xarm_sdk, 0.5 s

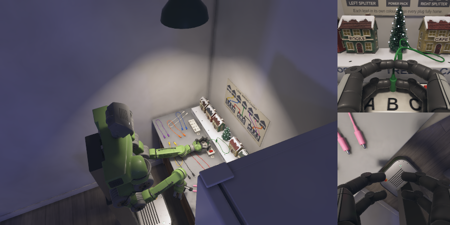R 301 -187 49, 1 0 -100, -70 -71 0, 25, tips 19 -20 130, 18 20 131, -18 21 131, -18 -21 131. L 690 114 66, 100 0 -5, 0 -100 -2, 0, tips 19 6 130, 18 -6 130, -18 -11 129, -18 10 128. Base. Camera 80 -814 1532, 20 67 -71, 93 -35 -7
right.set_servo_cartesian([301.4, -187.1, 49.4, -179.8, -0.5, -44.8])
right.set_gripper_position(165)
right.move_thumb(18.8, -20.3, 130.4)
right.move_index(18.4, 20.2, 130.8)
right.move_middle(-18.4, 20.9, 130.7)
right.move_ring(-18.4, -20.7, 130.6)
left.set_servo_cartesian([690.2, 113.5, 65.8, -163.1, -86.8, -16.8])
left.set_gripper_position(0)
left.move_thumb(18.6, 6.4, 130.5)
left.move_index(18.4, -5.6, 130.4)
left.move_middle(-18.4, -11.3, 128.6)
left.move_ring(-18.4, 10.2, 128.4)
base.move(0.0, 0.0, 0.0)

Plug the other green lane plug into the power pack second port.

right.set_servo_cartesian([302.0, -186.9, 49.3, -179.9, -0.4, -44.8])
right.set_gripper_position(167)
right.move_index(18.4, 20.7, 130.0)
right.move_middle(-18.4, 20.1, 130.3)
right.move_ring(-18.4, -21.4, 131.2)
left.set_servo_cartesian([687.2, 114.4, 50.0, -171.5, -84.1, -8.4])
left.set_gripper_position(1)
left.move_thumb(18.4, -12.2, 114.6)
left.move_index(18.4, 21.7, 106.0)
left.move_middle(-18.4, 15.0, 109.2)
left.move_ring(-18.4, -15.5, 109.1)
base.move(0.0, -0.1, 0.0)
